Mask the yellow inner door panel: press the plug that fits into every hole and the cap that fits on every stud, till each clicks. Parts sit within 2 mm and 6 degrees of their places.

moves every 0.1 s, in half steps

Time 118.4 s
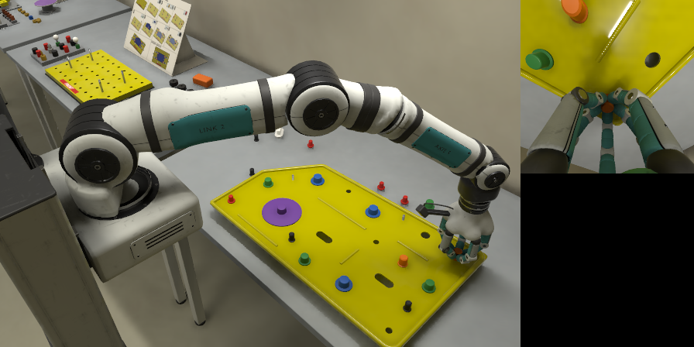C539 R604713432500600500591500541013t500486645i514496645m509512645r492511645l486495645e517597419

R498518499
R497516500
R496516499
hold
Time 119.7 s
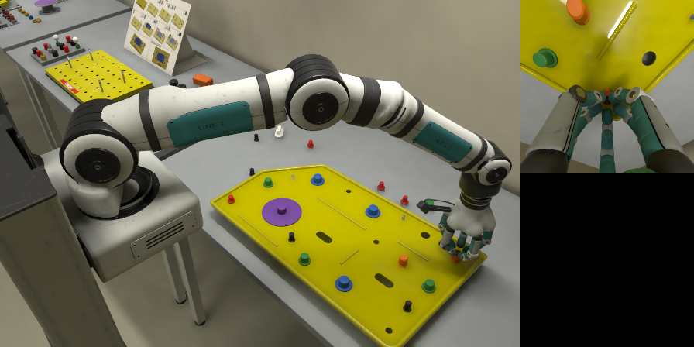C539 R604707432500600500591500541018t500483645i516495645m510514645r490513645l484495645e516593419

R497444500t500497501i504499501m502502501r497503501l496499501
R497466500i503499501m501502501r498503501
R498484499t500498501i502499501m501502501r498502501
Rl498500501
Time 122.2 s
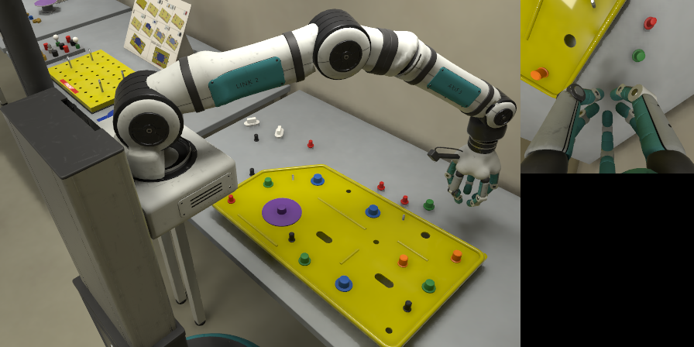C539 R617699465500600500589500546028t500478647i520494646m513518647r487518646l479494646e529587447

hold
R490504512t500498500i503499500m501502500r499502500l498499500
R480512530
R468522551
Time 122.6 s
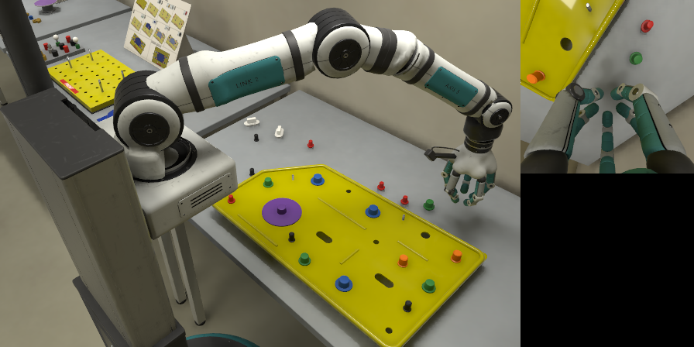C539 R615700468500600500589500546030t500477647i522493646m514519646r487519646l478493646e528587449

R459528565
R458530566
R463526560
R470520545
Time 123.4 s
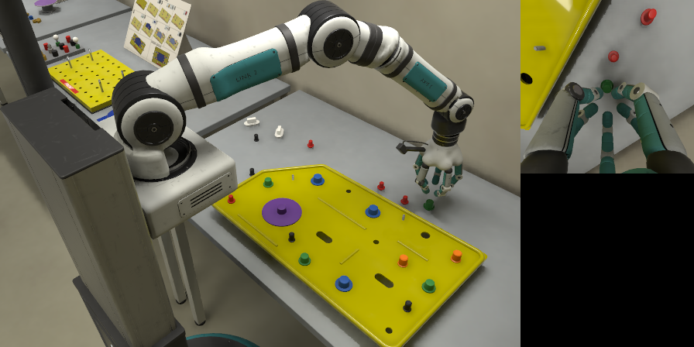C539 R605709486500600500589500546032t500476647i523493646m514520647r486520646l478493646e526587458

hold
R498516499
R498536499
R498552499
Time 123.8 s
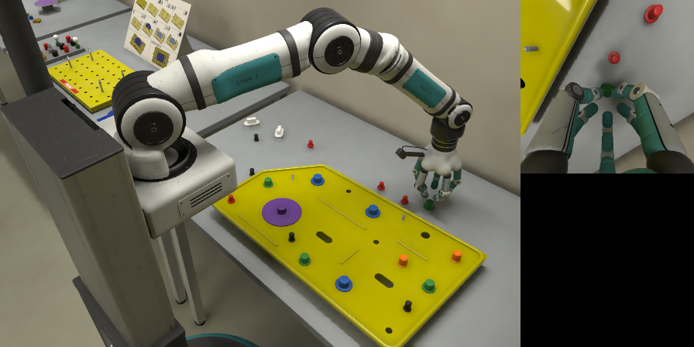C539 R605714486500600500589500546032t500476647i523493646m514520647r486520646l478493646e526591458

R498556499t500502500i499500500m499499500r500499500l501500500
R497546497t500505500i496501500m497496500r502496500l504501500
R497528500t500505500i493502500
R497512500t500505500i496501500m497496500r503496500l504501500
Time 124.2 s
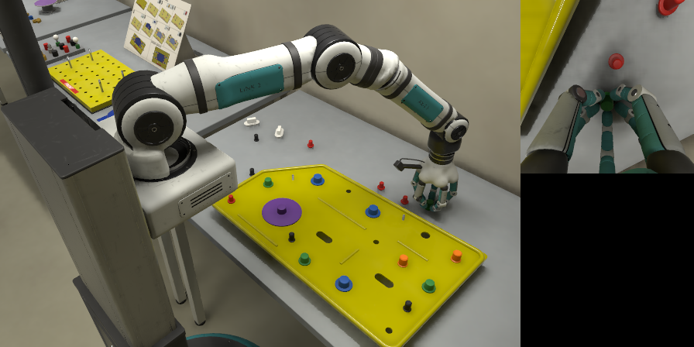C539 R605723486500600500589500546024t500481647i519494646m512516647r488517646l481494646e527599459

Rt500505500i496501500m497496500r503496500l504501500
Ri496501500m497496500r503496500l504501500
Rt500503498i496501498m497496498r503497498l504501498
R498494499t500509494i489504493m493490492r507490492l511504493
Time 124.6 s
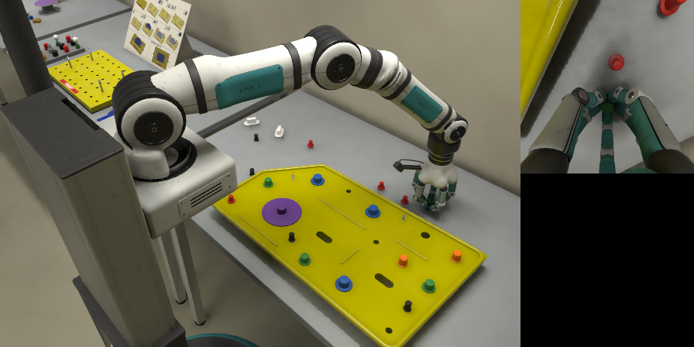C539 R605724486500600500589500546017t500484647i515495646m510513647r490514647l484494646e527599459

R498478499t500514491i484506489m489485488r511485488l517506489
R500456497i484506490m489485488r511485489
R496428492t500510495i488504493m491487491r508488492l513504493
R491410482r509487492l514505492
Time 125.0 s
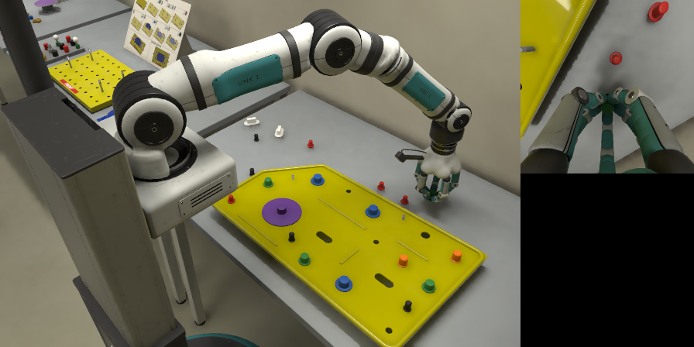C539 R605715486500600500589500546016t500485646i514495645m510513646r490514646l484495645e527591458

R482416456502500501500t500511494i487504493m490486490r509486491l515505491
R472438427
R465464408t500513493i485505491m488484488r511485489l517506490
R463486401t500511494i489504493m490487490r509487491l513505492
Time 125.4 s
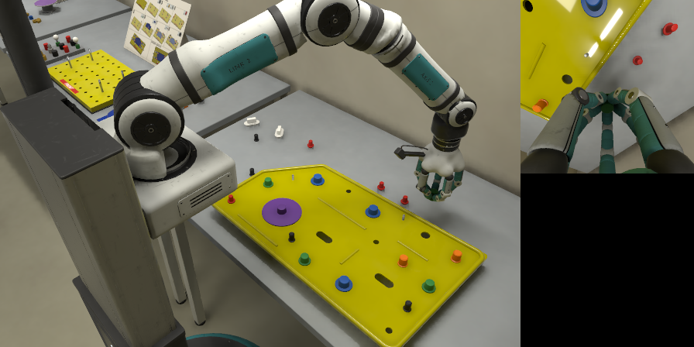C539 R598701469500600501589499546015t500485646i514495645m510513646r490513646l485495645e523573451

R465498405m490487491
R467500415
R474500437i488504493m489486490r509486490l515505491
R482498459i489503494m490487491r509487491l514505492
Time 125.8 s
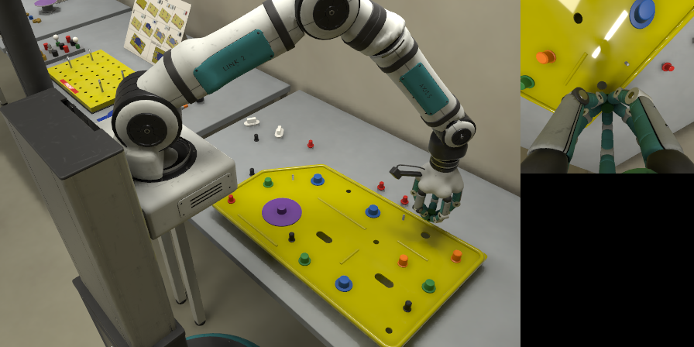C539 R592701453500600501589500546016t500485646i514495645m510513646r490513646l485495645e522566442

R491498480
R495498493
hold
hold
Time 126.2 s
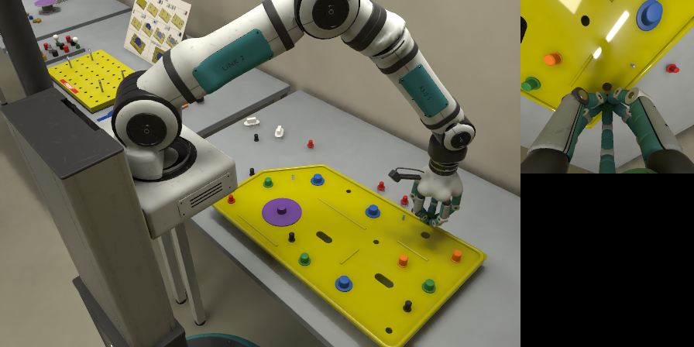C539 R592702451500600501589500546016t500485646i514495645m510513646r490513646l485495645e522565441

R500518500
R500540500
R497546500
R497538500498500499500
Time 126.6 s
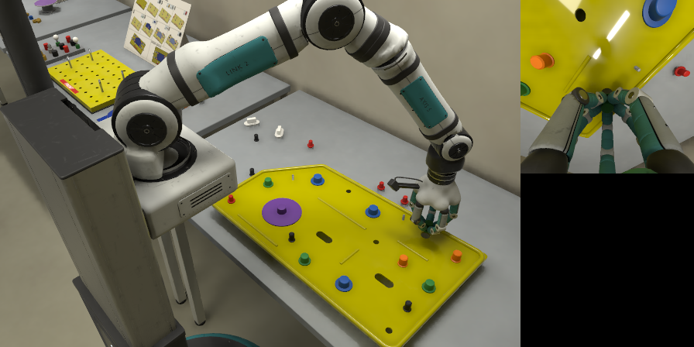C539 R592710451500600500589500546016t500485646i514495645m510513646r490513646l485495645e524570441

R497528500
R497520500
R497516500
R498516499
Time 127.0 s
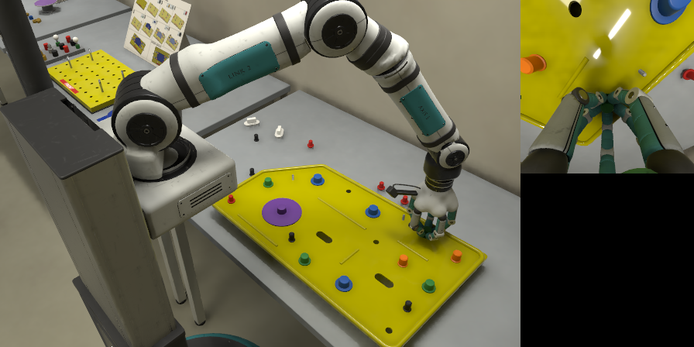C539 R592714451500600500589500546015t500485646i514495645m510513646r490513646l485495645e526574442

R498516499m489487490
R498518499t500512493i488504493r509486490l514506491
R498518499t500514492i486505492m487485488r510485489l516507490
Rt500516491i482507488m487483487r512483488l519507488
Rt500516490i481507487m487482486r513483486l520508487
hold
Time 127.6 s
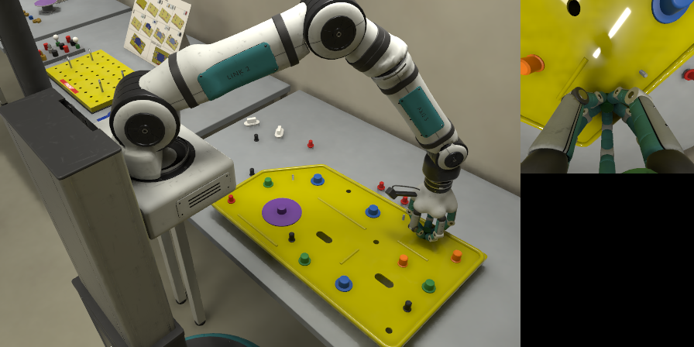C539 R592715452501600500589499546015t500485646i514495645m510512646r491513645l485494645e526575442

Rt500512493i485506491m490486490r510487490l516506490
R498510499t500504498i495502497m496495497r503495497l505502497
R498502499t500499500i501500500m500501500r500501500l499500500
R498498499
R498494499t500499500i501500500m501501500r500501500l499500500
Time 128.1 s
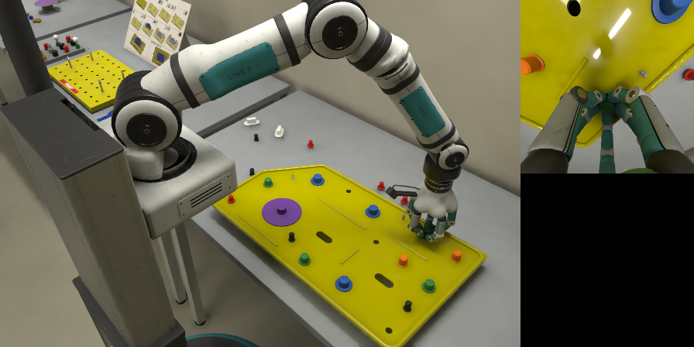C539 R592715452500600500589500546018t500483647i516494645m510513646r490514646l483494646e526575442

R498478499m501501500r499501500l499500500
R497464503t500498500i502499500m502502500r498502500l497499500
R495452527t500497500i503499500m502502500r498502500
R494452557500502500500t500498499i502500500m500501500r500501500l499500500
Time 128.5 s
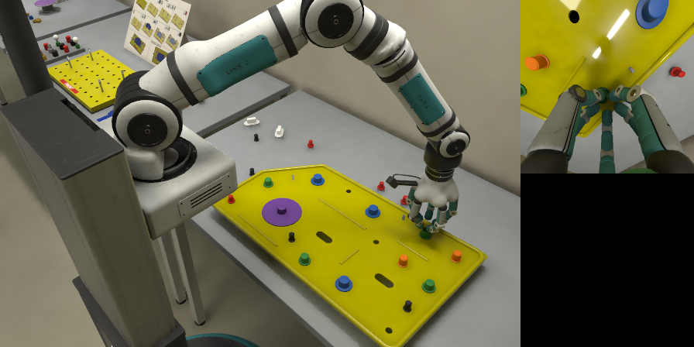C539 R592708454500600500589500546022t500480647i517493645m512515646r488516646l481493645e524570443

R493470580500504500500t500499500i501500501r500500501l501501501
R491492592500506500500m500501501r500500501l500501501
R492506597500506500500i501500501
R492512597502504501500
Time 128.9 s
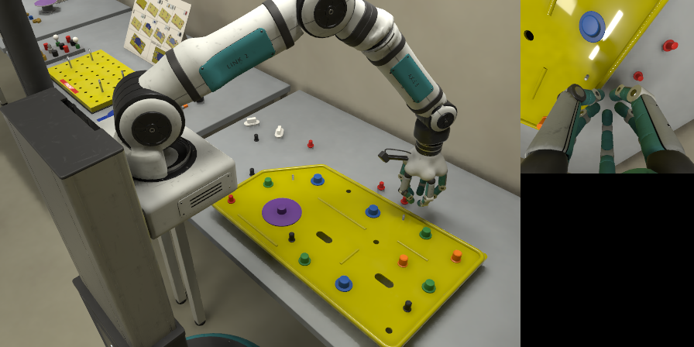C539 R590706476500600499591500542024t500479647i519493646m512516647r488516647l481494646e521570453

R492514587502504501500
R492514575r500501500
R495510553501502498500
R496506533
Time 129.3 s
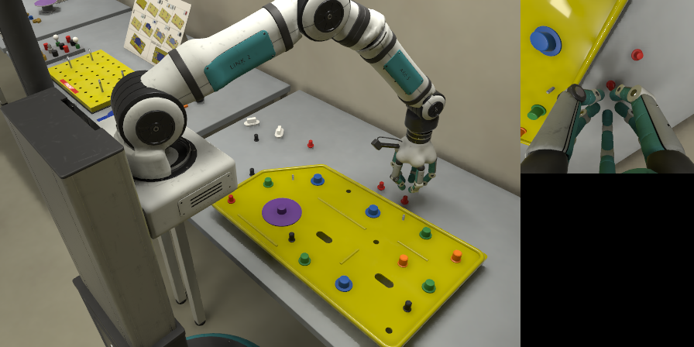C539 R589709490500600500591500540025t500479647i519493646m512516647r488517647l481494646e521575461

R498500514
hold
R498498499
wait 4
R500500497
hold
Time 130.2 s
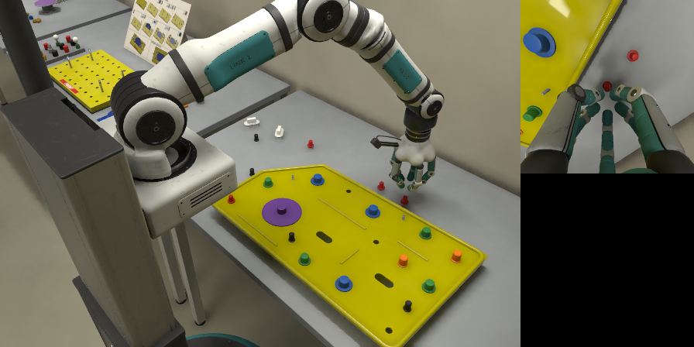C539 R589709492500600500591500540025t500479647i519493646m512516647r488517647l481494646e521576462

hold
hold
R498516499
R498536499
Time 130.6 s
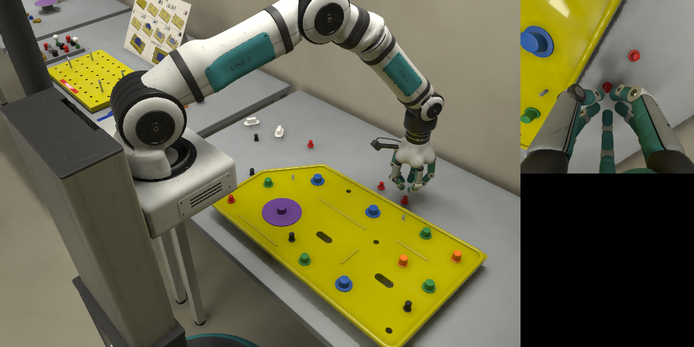C539 R589710492500600500591500540025t500479647i519493646m512516647r488517647l481494646e521577462

R498552499
R500556500t500502500i499501500m499499500r501498500l501500500
R498546499t500505500i496502500m497496500r503496500l504501500
R498528499t500505500r503496500
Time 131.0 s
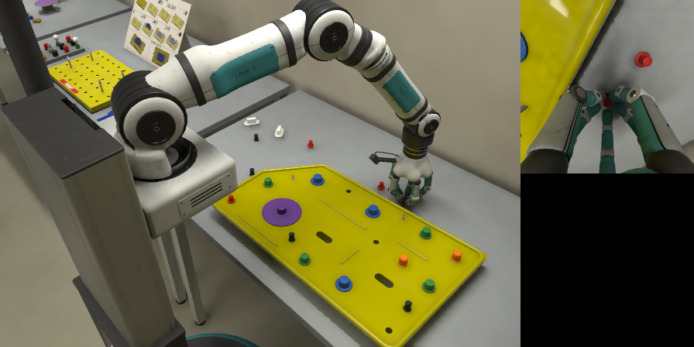C539 R590723492500600500591500540019t500483647i517495646m511514647r490515647l483494647e524586463

R498512499t500505500i496501500m497496500r503495500l505502500
Rt500505500i496501500m496495500r503495500l505502500
Rt500504500i496501500l505502500
Rt500502499i497501499m497497498r502497498l503501498
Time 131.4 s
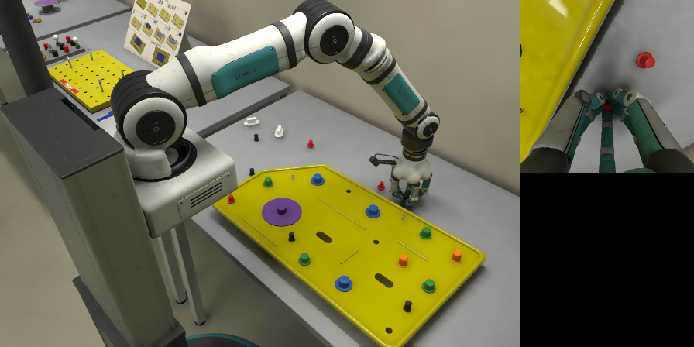C539 R590724492500600500591500540011t500487647i513496647m508511648r492511648l487496647e524588463

R498494499t500507495i490503494m493491493r507491493l510503494
R498476499t500512492i484505489m489485488r511485488l516505489
R497454497t500513492i484505489m489485488r511485488l516505489
R492424491t500513492i483506488m488484487r512484487l518506488
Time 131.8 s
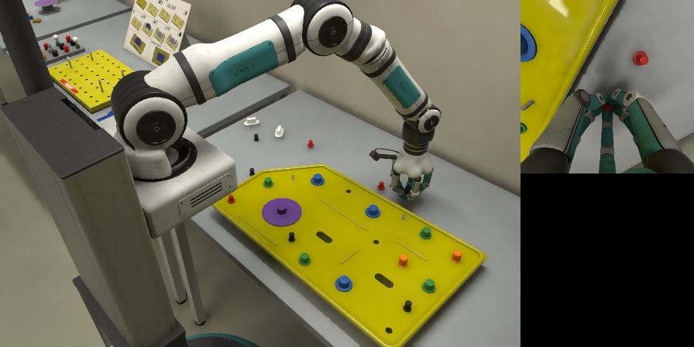C539 R589717491500600500591500540008t500488646i512496646m507510647r493510646l488496646e523583463

R487406478t500513492
R470416454m488484486
R454442427
R444468411
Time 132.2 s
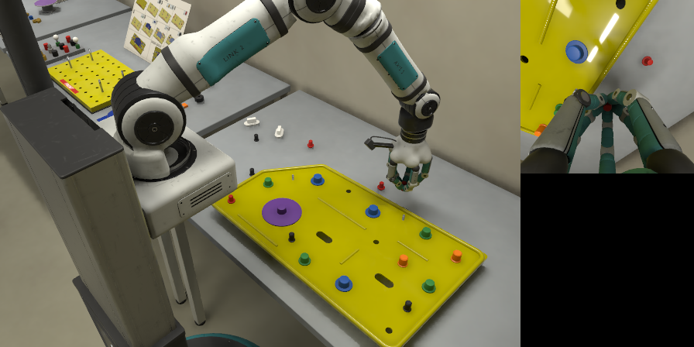C539 R582701480501600500591499540008t500488646i512496646m508510646r493510646l488496646e518565457

R440488406
R438498406
R438500406
R441500409
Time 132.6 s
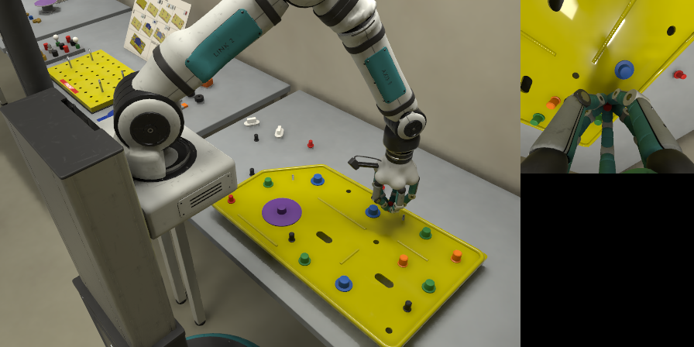C539 R569701459501600501592499540008t500488646i512496646m508510646r493510646l488497646e514554447

R446500415
R457500436
R471500457i483507488r511483486
R487498478
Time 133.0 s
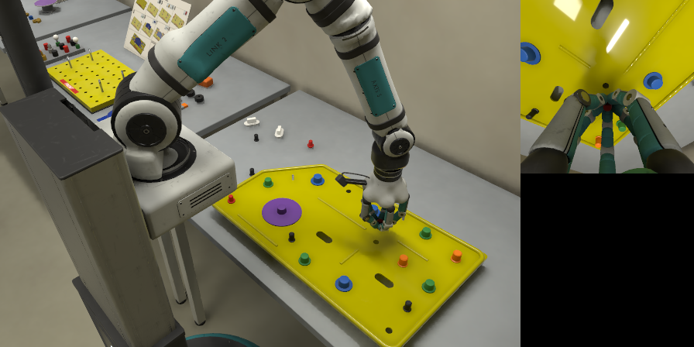C539 R561701447500600500592499540008t500488646i512496646m508510646r493510646l488496646e511550440

hold
hold
hold
R497522500
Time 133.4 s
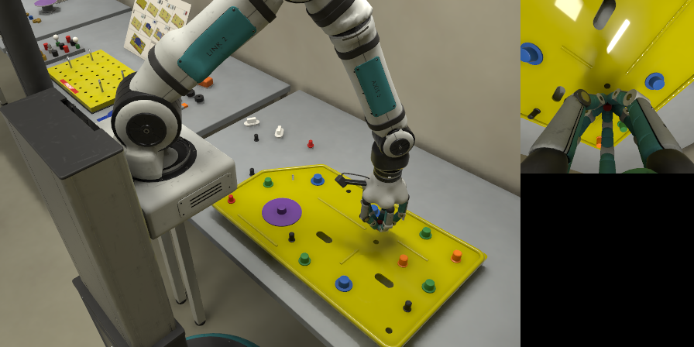C539 R561702447500600500591500540008t500488646i512496646m508510646r493510646l488496646e511550439

R497542500
R498546499
R498538499m487484486l518505487
R497528497
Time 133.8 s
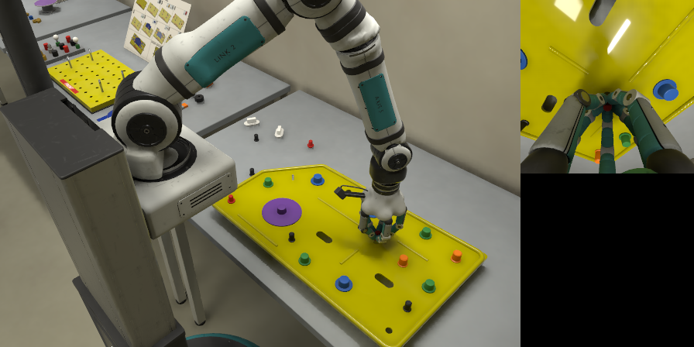C539 R561711447500600500591500540008t500488646i512496646m508510646r493510646l488496646e516556440

R498520499
R497516500
R497516500
R498518499
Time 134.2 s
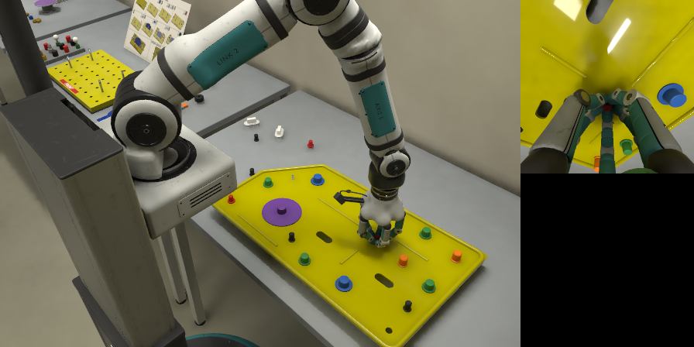C539 R561715447500600500591500540008t500488646i512496645m507510646r493510646l488496645e518559441

R498518499
R498518499
hold
hold
R498510499t500512493i484506490m489486489r511485489l517506490
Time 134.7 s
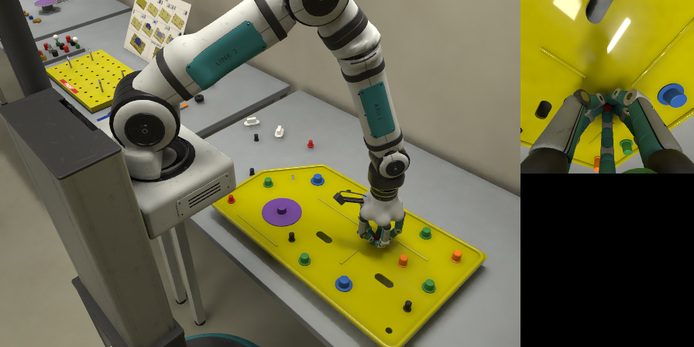C539 R561715447501600500592499540008t500488646i512495645m508510646r493510646l488496645e519560441

R498502499t500504496i492503495m495493494r505493494l508503495
R498498499t500496500i502500500m501502499r498502499l498499500
R498494499t500497501i503500501m502503501r498503501l497499501
R498476499t500493502i507498502m504506502r495506502l493498502
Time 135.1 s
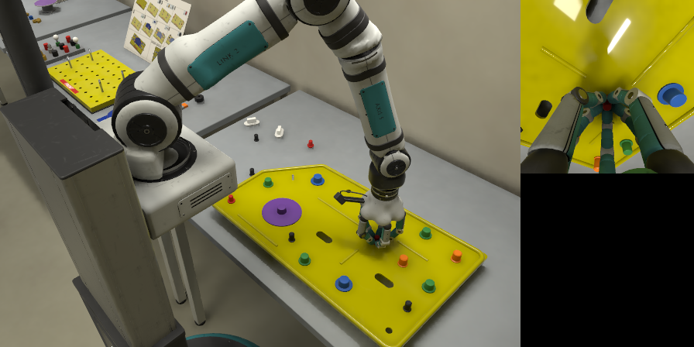C539 R561715447500600500592500540012t500485646i514495645m509511646r492511645l487495645e518559441

R496458505t500494501i507498501m504506501r496506501l493498501
R487450534500498500500t500496500i504499500
R479452569500496500500i502500500m501502500r499502500l498499500
R473470592500494500500
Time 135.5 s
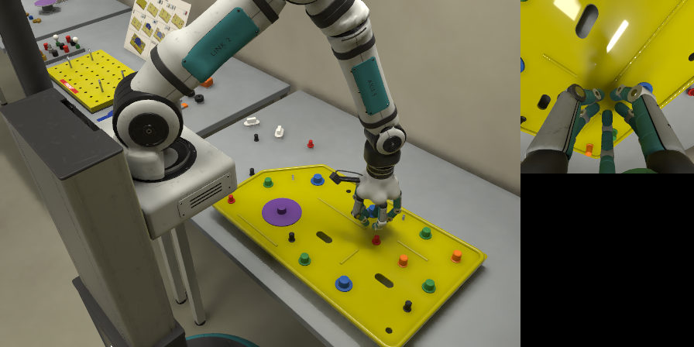C539 R558704457501600500591499542025t500479647i520494646m512517647r488517646l480493646e512552444

R469490602500492500500
R470500605500492500500
R470500605502492501500
R468500604502490501500
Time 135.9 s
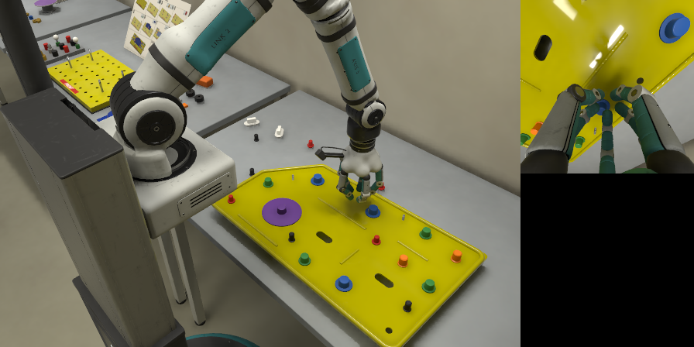C539 R552704480500600500588500548025t500479647i520494646m512517647r488517647l480493647e508552458

R468500604502490501500
R470500605500490500500
R471500603500490500500
R471498603503490500500
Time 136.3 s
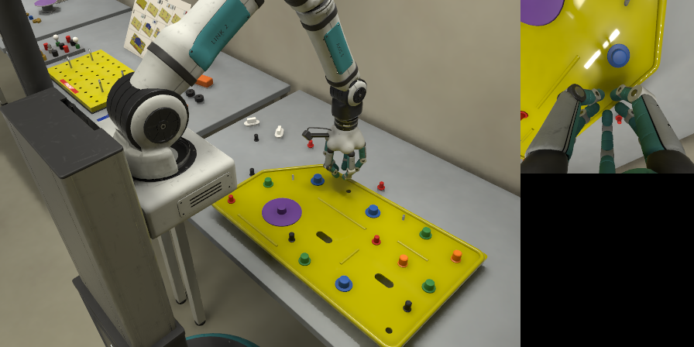C539 R545705504500600499584500554025t500479647i520494646m512517647r488517647l480493647e503554471

R471498603503490500500
R469500602502490501500
R471500603502490501500
R471500603502490501500
